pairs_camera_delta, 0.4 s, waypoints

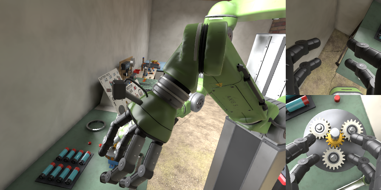R -110 234 688, -50 66 56, 55 -26 79, 52, tips 18 -34 147, 18 34 147, -18 31 146, -18 -32 146. L -52 126 268, -60 79 11, -32 -37 87, 39, tips 19 28 146, 18 -28 147, -18 -28 147, -18 28 146. Base. Camera 564, 8 -93 -36

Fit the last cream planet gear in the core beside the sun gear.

R: position x=+0 y=-8 z=-2 grip=+1 thumb thumb_x=+0 thumb_y=+0 thumb_z=+0 index index_x=+0 index_y=+0 index_z=+0 middle middle_x=+0 middle_y=+5 middle_z=+1 ring ring_x=+0 ring_y=-3 ring_z=+0 | L: position x=+0 y=+0 z=+0 thumb thumb_x=+0 thumb_y=+0 thumb_z=+0 index index_x=+0 index_y=+0 index_z=+0 middle middle_x=+0 middle_y=+0 middle_z=+1 ring ring_x=+0 ring_y=+0 ring_z=+0 | base forward=+0 left=+0 turn_left=+0.0
